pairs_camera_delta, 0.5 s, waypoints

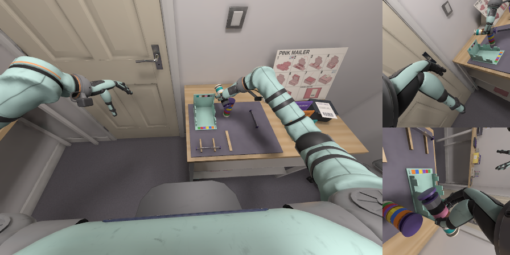R 163 -158 652, -8 -7 99, -94 33 -5, 29, tips 13 18 105, 20 60 106, 5 59 105. L -244 -89 451, 19 49 85, -30 85 -43, 81, tips 13 10 103, 18 -89 104, 3 -90 105. Base. Camera 1433, 0 -53 -85

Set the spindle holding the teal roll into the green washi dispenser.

R: position x=-31 y=+4 z=+10 rotation rx=+16.9 ry=+2.6 rz=-29.7 grip=-15 thumb thumb_x=+2 thumb_y=+27 thumb_z=-8 index index_x=-2 index_y=-14 index_z=-4 middle middle_x=+0 middle_y=-13 middle_z=-5 | L: position x=+0 y=+0 z=+0 | base forward=+0 left=+0 turn_left=+0.0
